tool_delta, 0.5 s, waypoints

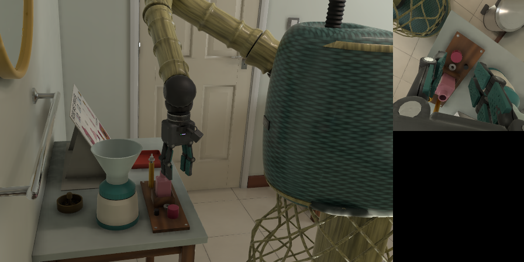R -27 499 1016, 1 100 1, -86 1 -51, 50. Camera 678, 2 35 94, 100 -6 0

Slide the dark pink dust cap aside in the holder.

R504498595500500498497
